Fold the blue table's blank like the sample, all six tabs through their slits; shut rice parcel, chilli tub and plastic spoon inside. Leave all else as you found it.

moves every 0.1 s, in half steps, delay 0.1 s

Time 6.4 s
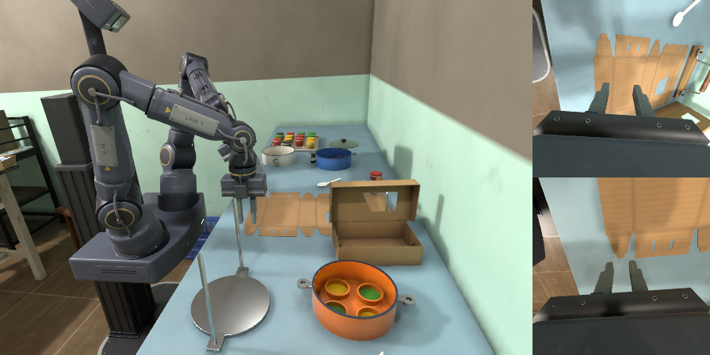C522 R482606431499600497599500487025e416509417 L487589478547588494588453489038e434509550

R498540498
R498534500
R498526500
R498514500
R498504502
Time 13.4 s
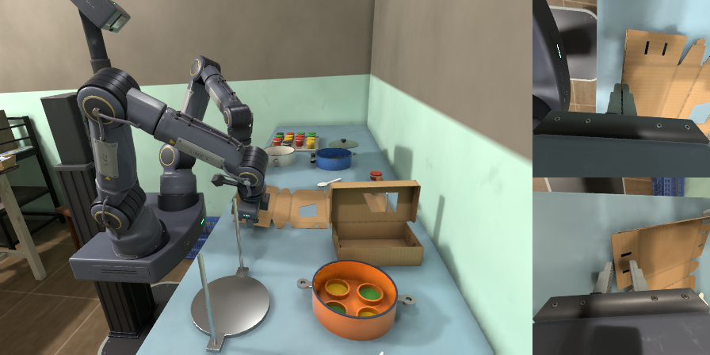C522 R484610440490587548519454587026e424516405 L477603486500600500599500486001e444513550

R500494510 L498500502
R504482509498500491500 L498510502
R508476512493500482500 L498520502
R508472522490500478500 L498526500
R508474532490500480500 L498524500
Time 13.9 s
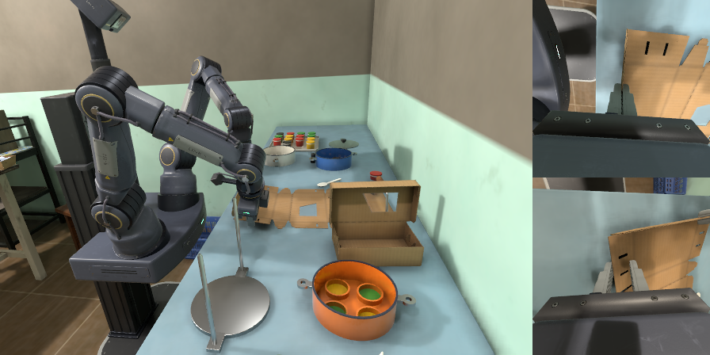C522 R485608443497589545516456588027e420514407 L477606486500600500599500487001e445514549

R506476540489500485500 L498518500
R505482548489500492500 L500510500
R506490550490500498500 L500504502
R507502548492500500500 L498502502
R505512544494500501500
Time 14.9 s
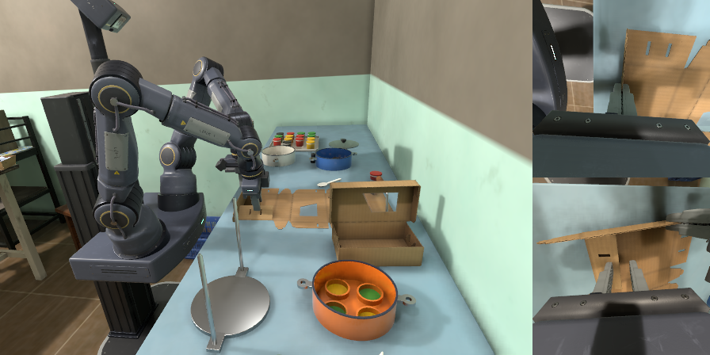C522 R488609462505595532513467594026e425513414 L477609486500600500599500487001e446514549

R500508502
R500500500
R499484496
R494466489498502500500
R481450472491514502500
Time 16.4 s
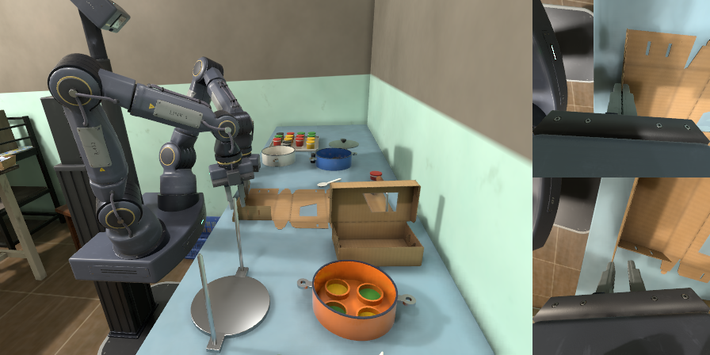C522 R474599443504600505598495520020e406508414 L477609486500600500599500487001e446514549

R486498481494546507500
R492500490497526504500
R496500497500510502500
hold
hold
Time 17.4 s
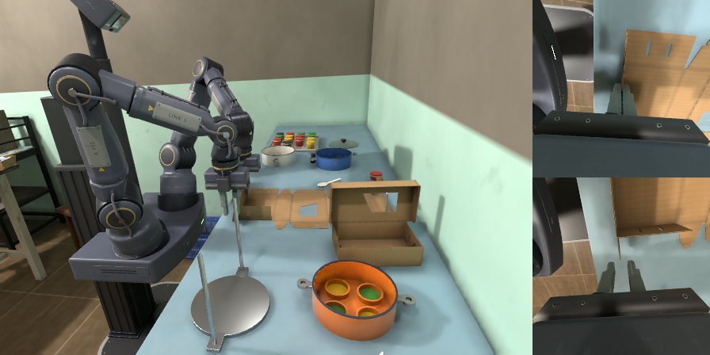C522 R471604439500600500599500487020e406508414 L477609486500600500599500487001e446514549

R498528500500502500483
R498514500
R498504500500500498500
hold
R500502500500494500500
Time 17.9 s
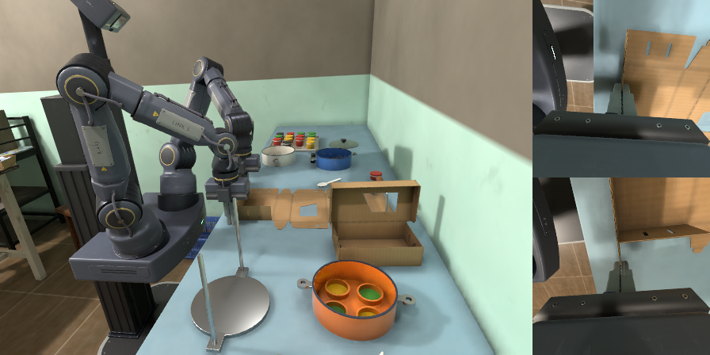C522 R471610439501600500599499486001e409508415 L477609486500600500599500486001e446514549

R504502501500462500500
R508502502500424500500
R509502504500398500500
R511502506500384500500
R509502508500378500500
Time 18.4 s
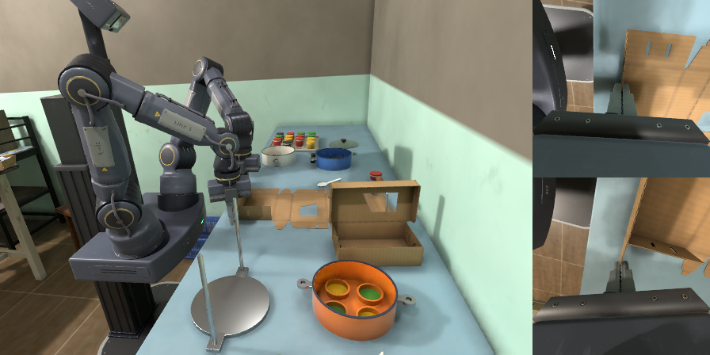C522 R472610439501600500595499531000e411509415 L477609486500600500599500486001e447514549

R508502512500378500500
R506502511498382500500
R504502513498388500500
R500502510500404500500
R498502508500430500510
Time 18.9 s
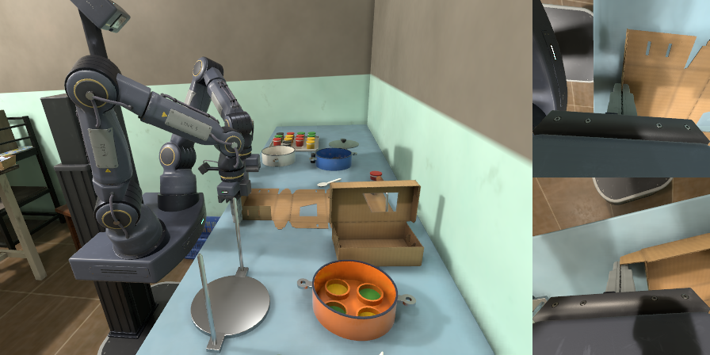C522 R475610442501600500519500598000e414510414 L477609486500600500599500486001e446514549

R497502504500460500509
hold
R496502499500496500500
hold
hold
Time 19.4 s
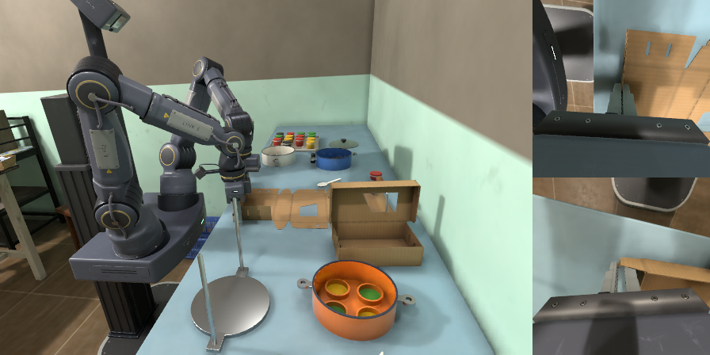C522 R475611443500600500486500599010e415510413 L477609486500600500599500486001e446514549

R500498502
R505498503
R510498502500502500500
R511498498500518500500
R509498494500542500500
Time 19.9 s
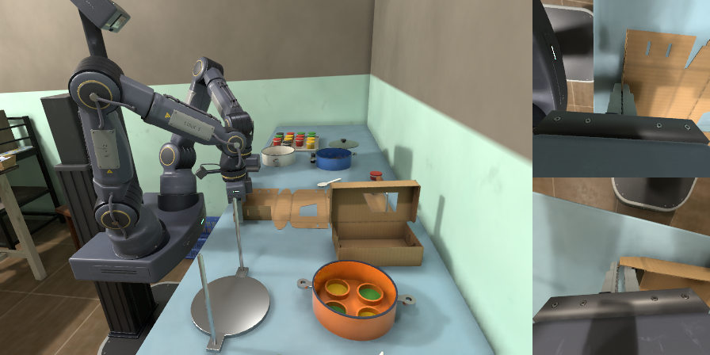C522 R476610443500600500487500599009e416510413 L477609486500600500599500486001e446514549

R503498486500574498500
R496500479500600500500
R488500477500614500500
R486498481500620500500
R480498486500620500500
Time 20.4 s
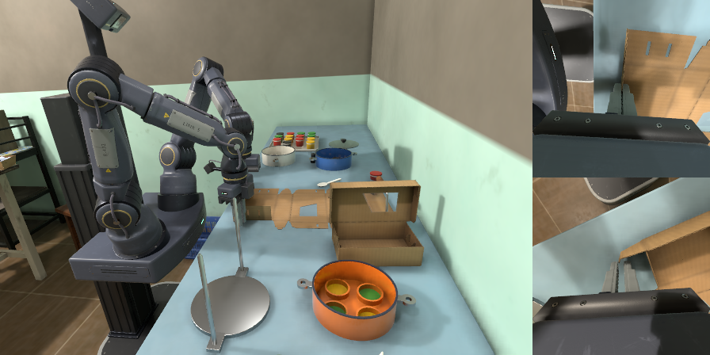C522 R476610439501600500554500584009e414510414 L477609486500600500599500486001e446514549

R478500489500620500500
R477500493500610500500
R480498500500592498500
R486498507500562500500
R495498515500532500500
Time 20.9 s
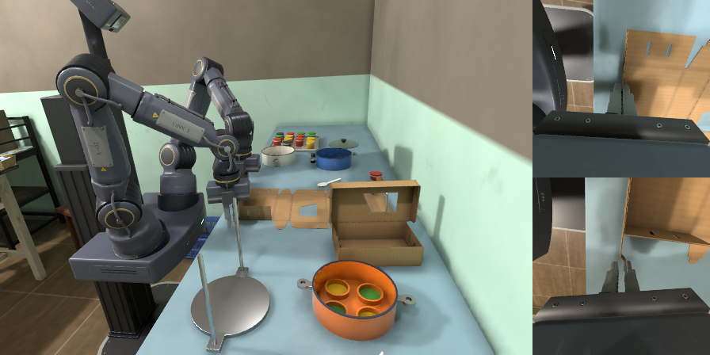C522 R471610437501600500600499501009e409509415 L477609486500600500599500486001e446514549

R499500516
R500500518
R501500516500500500500
R501498516
R501498515
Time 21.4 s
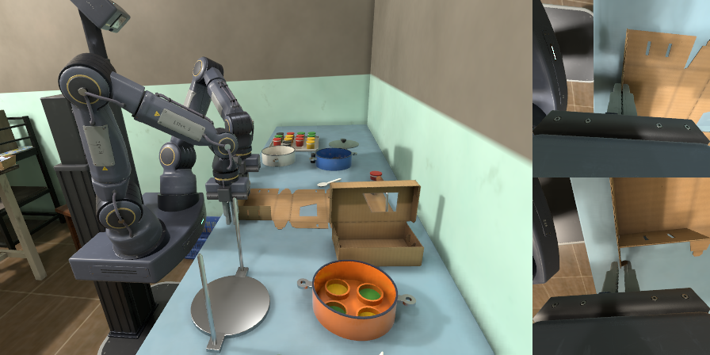C522 R471610440500600499599500486009e410508416 L477609486500600500599500486001e446514549

R500498510500500500491
R499500506
hold
hold
R498498500
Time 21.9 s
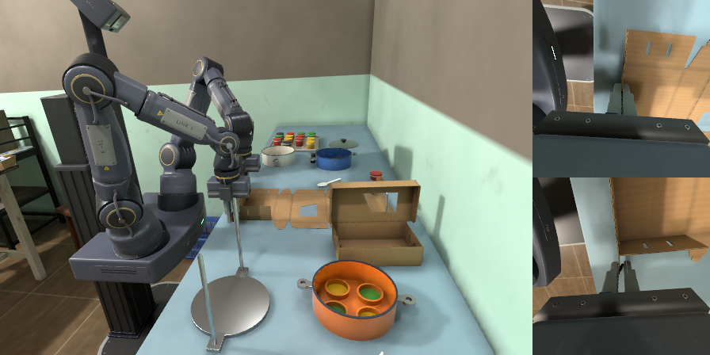C522 R471611443500600499599500486003e411508417 L477609486500600500599500486001e446514549

hold
R498498500500500500525
hold
hold
hold
hold
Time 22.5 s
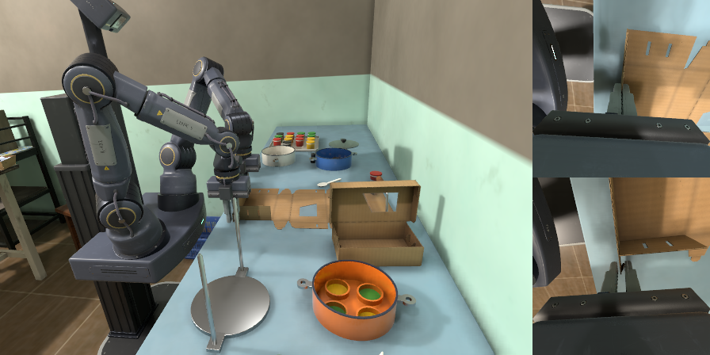C522 R471610442500600499599500486018e411508417 L477609486500600500599500486001e447514549

hold
R500496500
R500478502
R500460502500496500506
R498450510500474500500
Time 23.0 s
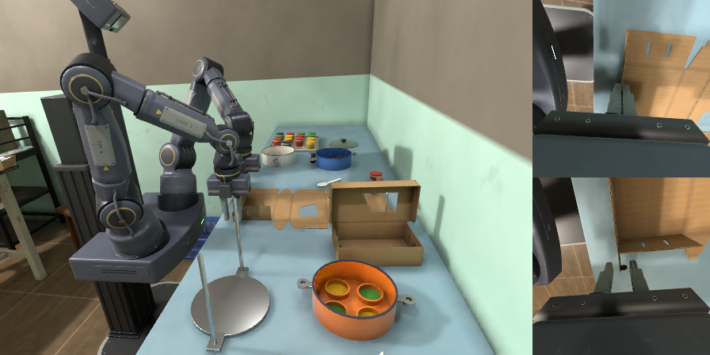C522 R471608443500600500599500486027e410508417 L477609486500600500599500486001e446514549

R501452516500448500510
R502468523500430500500
R503484525500422500503
R503494525500426500500
R504496521500438500500
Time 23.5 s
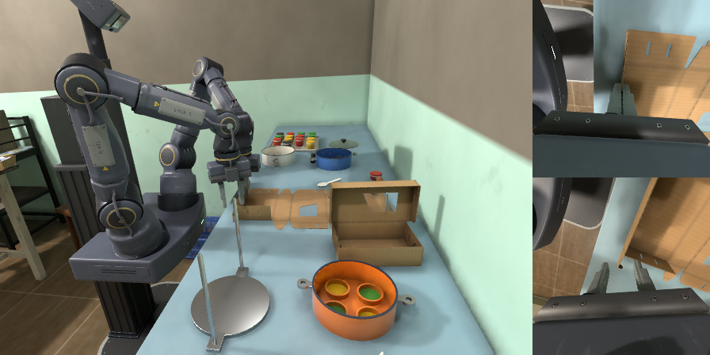C522 R472599447500600500593500538040e408508415 L477609486500600500599500486001e446514549

R501498516500450500500
R500498512500460500500
R498498508500478500500
R499498504500492500503
hold
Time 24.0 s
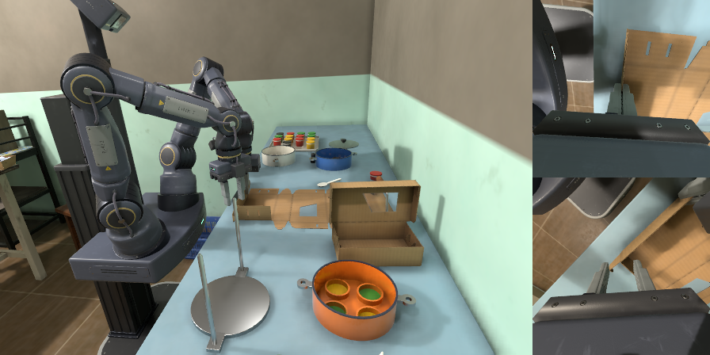C522 R472599451500600500574500568040e410508416 L477609486500600500599500486001e446514549

hold
hold
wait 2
R498510500
R498524500
R498538500
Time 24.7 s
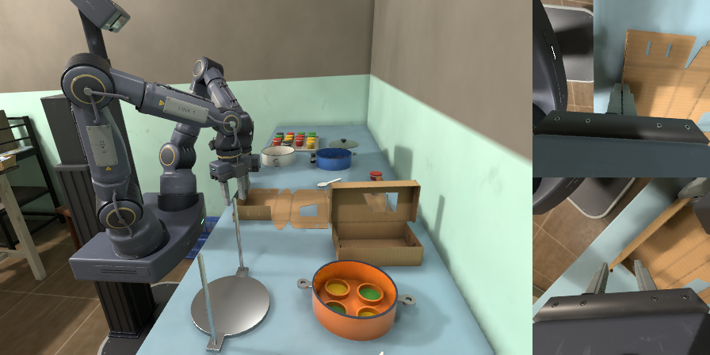C522 R472600451500600500574500568043e410508416 L477609486500600500599500486001e446514549

R498546502500502500500
R500544500
R502534500500496500494
R506518499500476500500
R508506500500456500486
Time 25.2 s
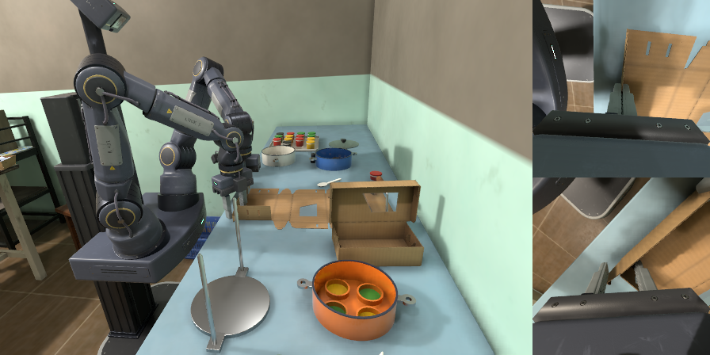C522 R473610451500600500574500568043e415509418 L477609486500600500599500486001e446514549

R508500500500442500500
R504498501500440500478
R504498503500442500500
R502498500500450500492 L498500500
R502498500500462500500
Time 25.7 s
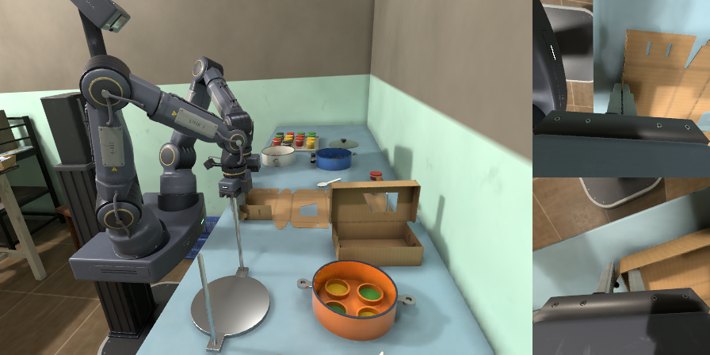C522 R475611451500600500530500595014e418510417 L477609486500600500599500487001e446514549

R504498503500472498494
R502500502500484498500
R500500500500496500495
hold
hold
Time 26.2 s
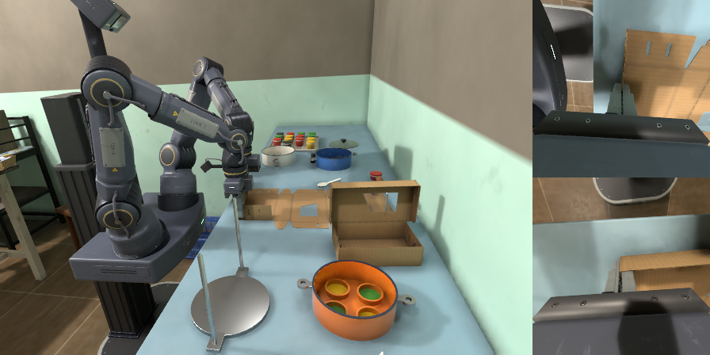C522 R475611451500600500513500599003e419510417 L477609486500600500599500487001e446514549

hold
L498500502500500500515
hold
hold
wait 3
L500484500
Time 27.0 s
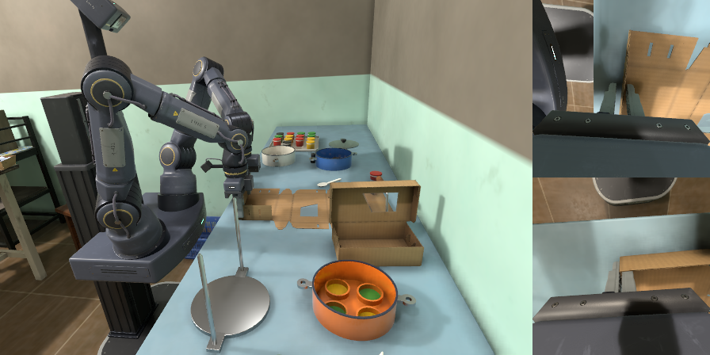C522 R476611451500600500514500599002e419510417 L477609486500600500599500487016e446514549

L500460500
L511444506494478507503
L532442515486444518500
L550454524480416527504
L556468528478406530500
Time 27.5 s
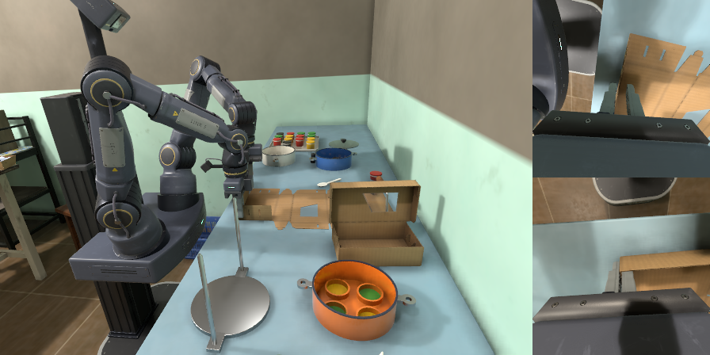C522 R476611451500600500514500599002e419510417 L480600488495600495600505505017e443513552

L558478528478402530500
L556482526478404530500
R498498500502500500500 L556482526478406528500
R498498500504500499500 L560482528478404530500
R498496500511500498500 L561494531481418525503
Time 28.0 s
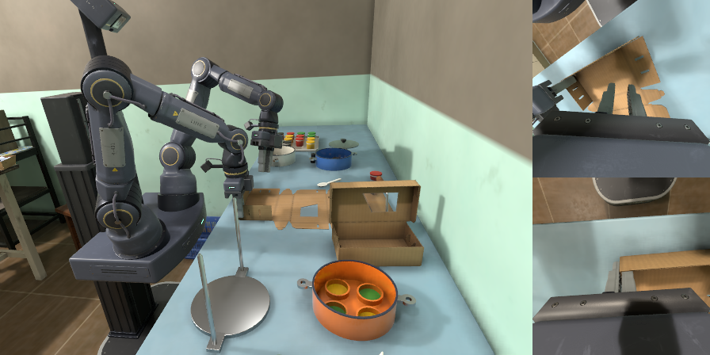C522 R476611451500600501514499599002e419510417 L495593495485592465557537574020e443515558

R498492498517500497500 L566514536484438517500
R499492496517500497500 L560530535492464511500
R498494498513500498500 L547532528497486504500
R498496500509500498500 L533526519
L513512507
